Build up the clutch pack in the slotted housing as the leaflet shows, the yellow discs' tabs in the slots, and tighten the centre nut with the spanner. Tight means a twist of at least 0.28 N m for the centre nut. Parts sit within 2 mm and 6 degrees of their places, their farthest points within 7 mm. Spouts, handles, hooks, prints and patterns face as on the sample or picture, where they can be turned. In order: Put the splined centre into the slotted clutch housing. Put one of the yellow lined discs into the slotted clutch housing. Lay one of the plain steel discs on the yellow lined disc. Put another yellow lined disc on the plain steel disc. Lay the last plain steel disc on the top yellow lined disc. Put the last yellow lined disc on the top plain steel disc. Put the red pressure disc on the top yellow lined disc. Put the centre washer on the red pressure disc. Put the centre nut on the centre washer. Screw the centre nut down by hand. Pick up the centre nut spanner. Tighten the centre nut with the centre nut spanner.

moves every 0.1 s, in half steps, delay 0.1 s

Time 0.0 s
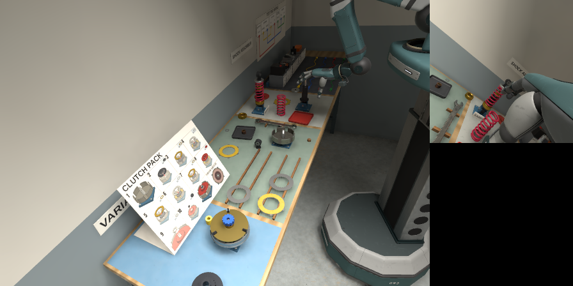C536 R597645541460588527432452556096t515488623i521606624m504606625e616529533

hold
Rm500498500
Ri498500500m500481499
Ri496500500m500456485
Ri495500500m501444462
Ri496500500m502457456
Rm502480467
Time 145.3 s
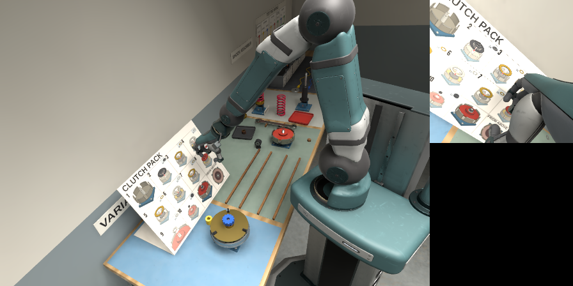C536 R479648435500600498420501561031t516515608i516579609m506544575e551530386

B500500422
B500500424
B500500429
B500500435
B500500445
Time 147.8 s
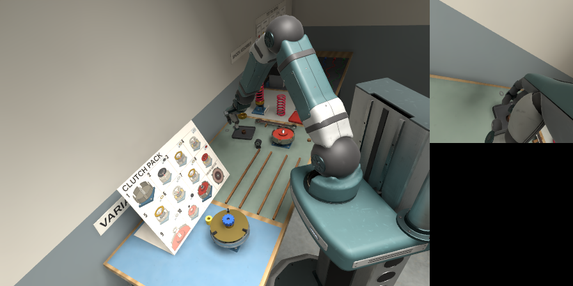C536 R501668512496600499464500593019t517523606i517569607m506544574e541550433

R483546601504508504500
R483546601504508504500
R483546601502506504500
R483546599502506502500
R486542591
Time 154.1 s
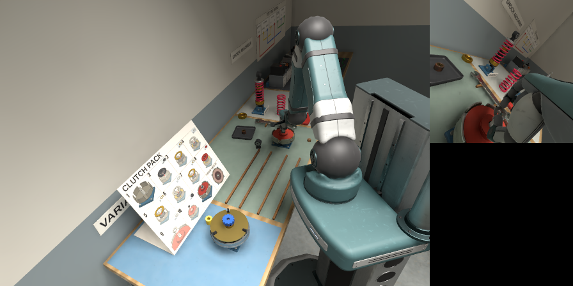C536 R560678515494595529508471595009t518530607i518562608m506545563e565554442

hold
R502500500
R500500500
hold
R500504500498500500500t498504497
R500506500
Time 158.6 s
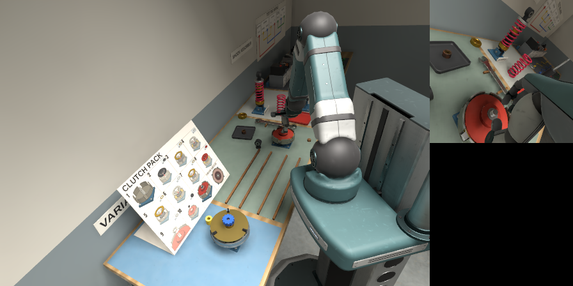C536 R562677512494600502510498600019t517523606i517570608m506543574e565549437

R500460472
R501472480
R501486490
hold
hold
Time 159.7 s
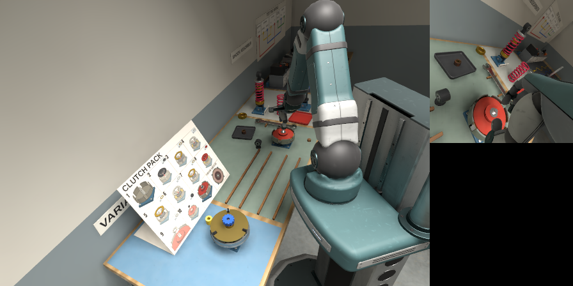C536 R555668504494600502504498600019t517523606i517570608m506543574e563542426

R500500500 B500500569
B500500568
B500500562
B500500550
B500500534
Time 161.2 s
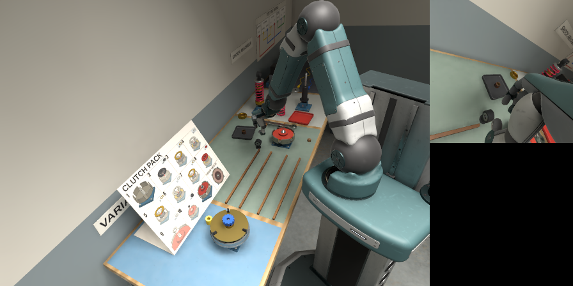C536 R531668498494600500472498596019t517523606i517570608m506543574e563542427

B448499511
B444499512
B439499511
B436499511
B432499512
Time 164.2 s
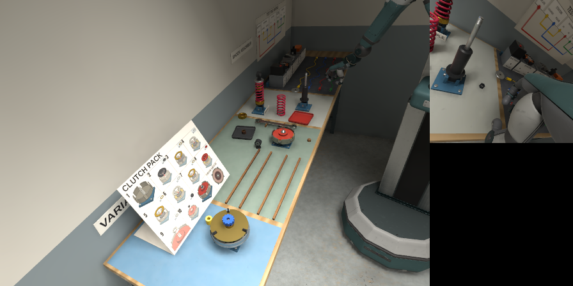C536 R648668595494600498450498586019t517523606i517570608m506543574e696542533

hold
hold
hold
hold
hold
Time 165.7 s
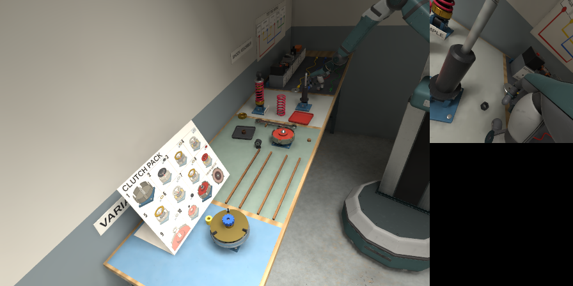C536 R628681610497600501440497580018t517523606i517570608m506543574e681560548

R465534523
R484532510502498501500
R496520502
hold
R500500500
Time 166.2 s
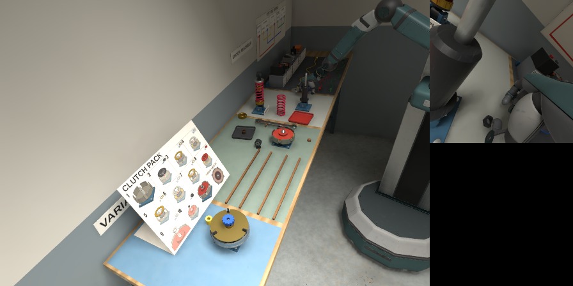C536 R618690617498600503437496577018t517523606i517570608m506543574e676571552

hold
R502502501
R503510503
R503522503
R503534505500502500500
R503540505
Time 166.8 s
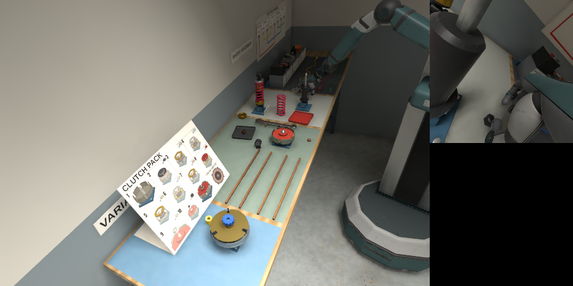C536 R618692618498600503437496577018t517523606i517570608m506543574e676572553

R502534504
R502526501
R501520498
R500514500
R500506500
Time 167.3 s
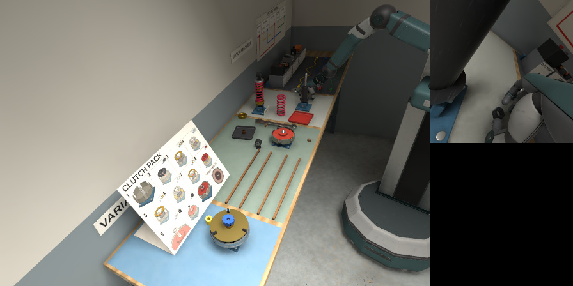C536 R619701618498600503437496578018t517523606i517570608m506543574e674578556

hold
Rt500504500i500495500
hold
Ri500495500
Rt501503500i501495500
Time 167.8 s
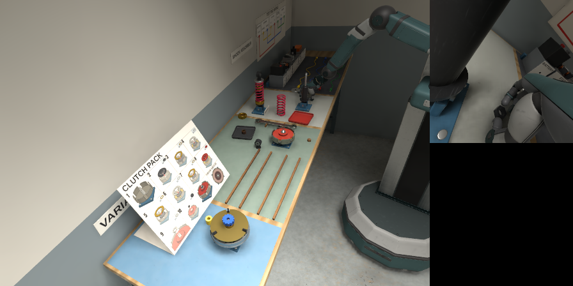C536 R619701618497600503437496578016t517525606i517568608m506543574e674579556

Ri501495500
Rt500502500i500495500
Rt500503500i501495500
Rt499500500i500499499
Rt500503499i501496498m500500498
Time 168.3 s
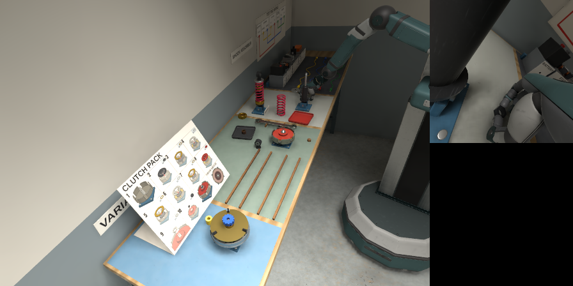C536 R619701618497600503437496578008t518529606i518561608m506543574e674579556

Rt501506497i501494496m500500497
Rt501508497i501493496m500500497
Rt500508497i501490496m500500497
Ri502490496m500500497
Rm500500497
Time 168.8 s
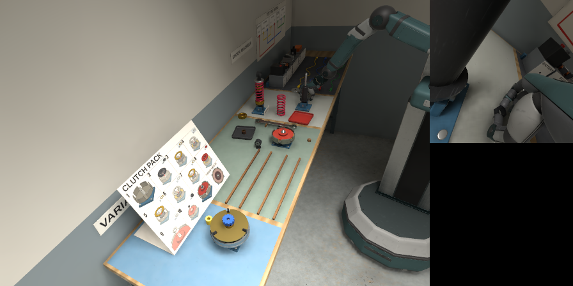C536 R619701618497600503437496578006t519531606i518561608m507543571e674579556

Rt500508496i502490495m500500497
R500500500
R500490500m500500497
R498478499
R498458496m500500497
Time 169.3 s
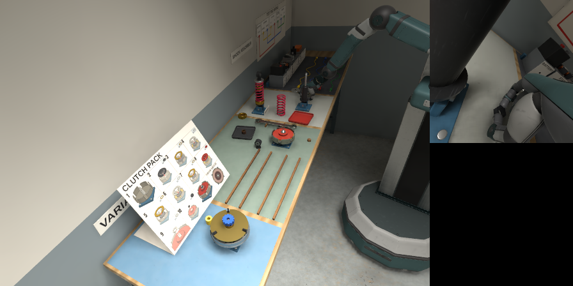C536 R619701618497600503437496578006t519531607i518561609m507543567e674578556

R495442491500498500500
R493424486
R491410482500496500500m500501499
R490398481500496500500
R488394480500496500500
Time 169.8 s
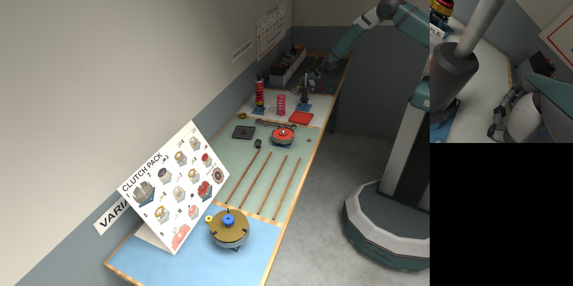C536 R617684616497600503436496577006t519531607i518561609m507544564e677566550

R487394478498496499500
R485394474498494499500
R482396469500494500500
R480400462500492500500
R470416446500490500500
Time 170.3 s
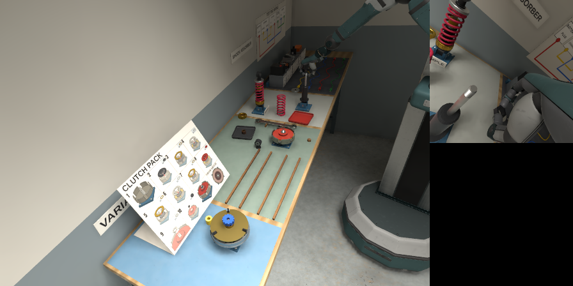C536 R614659610497600503433496574007t519531607i518561609m507544563e684550538

R460434430498486499500
R453464416498482499500
R448492410500480500500
R446516405500480500500
R446530405500480500500
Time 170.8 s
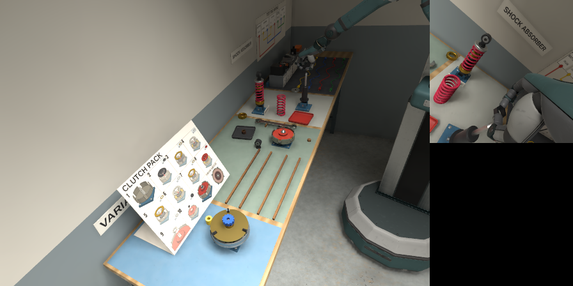C536 R605643594497600503425496566007t519531607i518561609m507544563e686543526

R446540405499482502500
R448542407499482502500
R448542410500480500500
R449544408500480500500
R448544407500480500500
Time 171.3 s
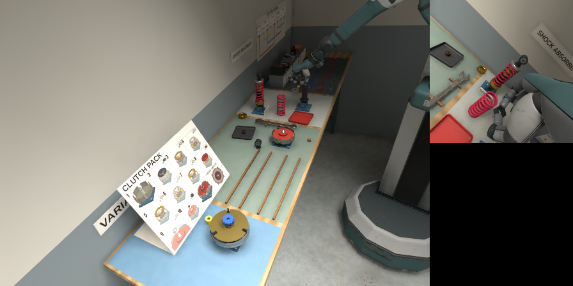C536 R591652568497600503413496550007t519531607i518561609m507544563e678545521

R449542408500480500500
R449542408499482502500
R449542408499482502500
R449544408500482500500
R451544409500482500500
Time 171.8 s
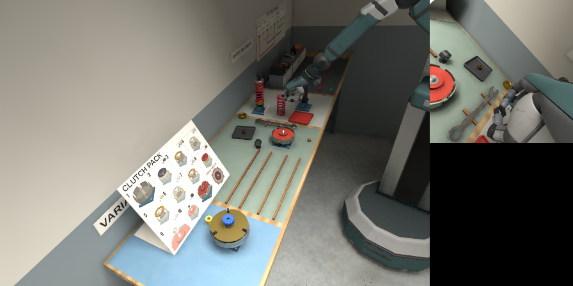C536 R579663547496600502407496535007t519531607i518561609m507544563e668551515

R451542409500482503500
R452540411500482503500t499507496m500501499
R456536419500484500500
R463532432500488500500
R474530453499492502500
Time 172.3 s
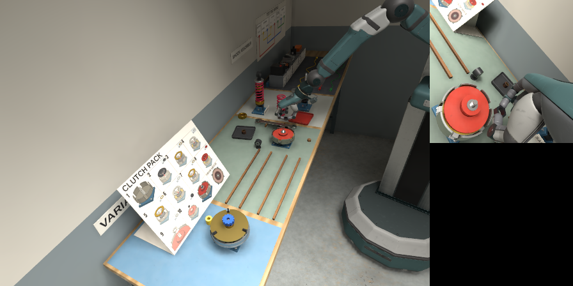C536 R566674524495600502402495519007t519531607i518561609m507545563e657561508

R486528473499496502500
R495518488
hold
R501500498
hold
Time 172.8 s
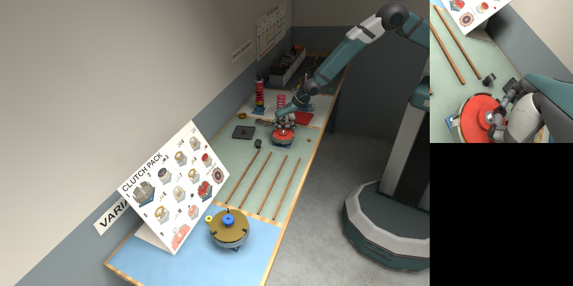C536 R561680516495600501401495514007t518531607i518561609m507545562e653565506

hold
R500504500502498501500
R501506498
R500510497500498503500
R500510497
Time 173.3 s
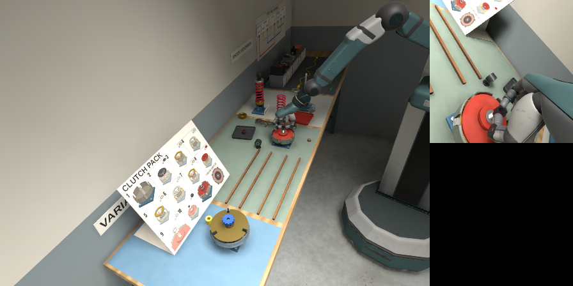C536 R562681516495600502401495514007t518531607i518561609m507545562e653566506

R501510498
R500508500
R500508500
R500508500
R500506500
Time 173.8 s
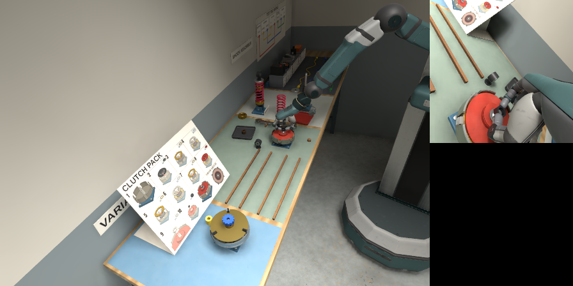C536 R562683515494600502401494513007t518531607i518561609m507545562e652567506

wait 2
Rt499504498i501494497
Rt501500500i500499500
Rt500497500i500502500
Rt500495500i500504500
Rt499492500i499510499m500499503
Rt499493501i499509499m500499506
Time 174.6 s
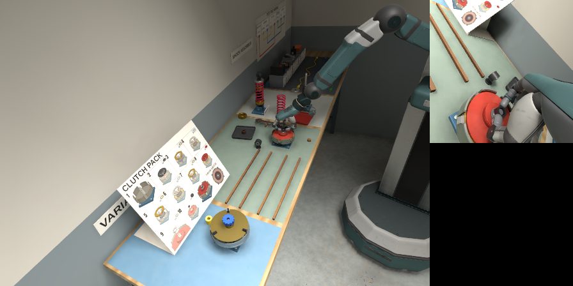C536 R562684515494600502401494513010t518529607i518563609m507545562e652568506

Rt499497500i499506499m500500507
Ri500501500m500500506
R513502503500500500500m500500505
R536504510498504496500i500499500m500499505
R538506516497506495500
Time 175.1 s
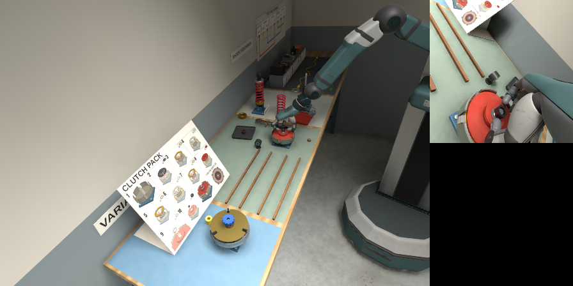C536 R562684515494600502401494513020t517523607i517571608m507545570e652567506

R518504523498506496500
R490502515
R464500499500498500500i500497499
R452500483500496500500i500499500
R450500469500494500500
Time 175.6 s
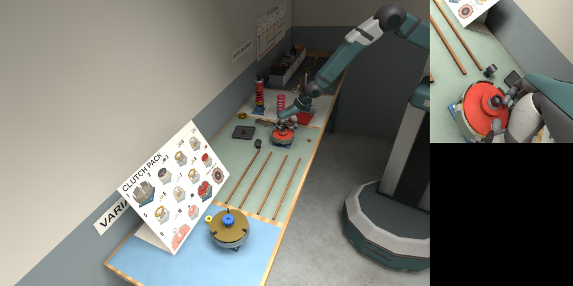C536 R564685519496600501401496516019t517523607i517570608m507544574e652567507

R465500463502492501500i500501500
R484498466500494503500
R507500482t500504498
R536500501
R551498517500504500500
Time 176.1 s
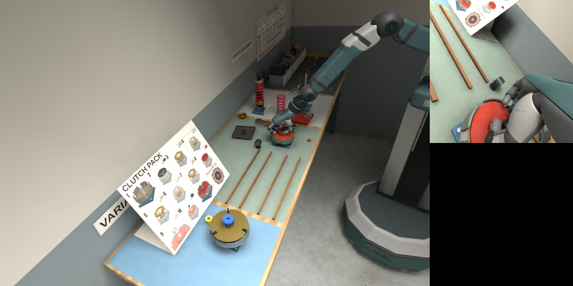C536 R557686511496600501401496512019t517523607i517570608m507544574e650570504

R550500531500508500500t499500500
R533502535500508500500
R516502534i500496499
R492500519i501493498
R463500500
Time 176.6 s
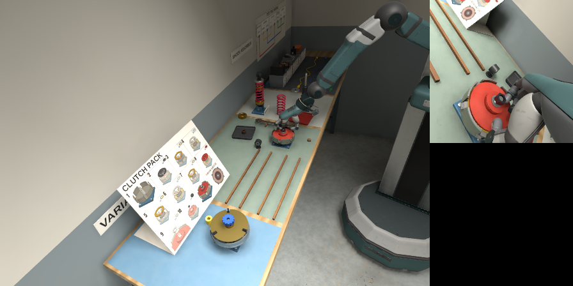C536 R567685518496600501401496516019t517524606i517573608m507544574e653566507

R450502482500496500500i500499500
R450502469500494500500
R467500465500494500500i500501501
R484496466500494503500
R504500483t502503498
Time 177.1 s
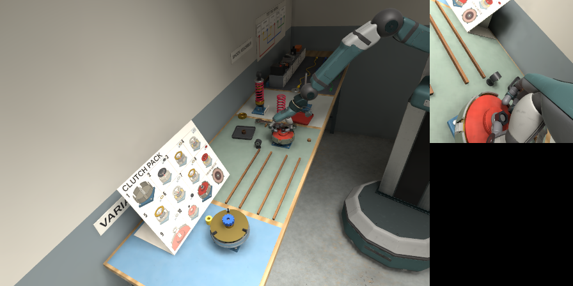C536 R558685514496600501401496513021t516521608i517569608m507544574e650571505

R536500501500500500500t501502499
R551498517500504500500
R550500531500508500500t500500501
R532502537498508499500
R516504534500506497500
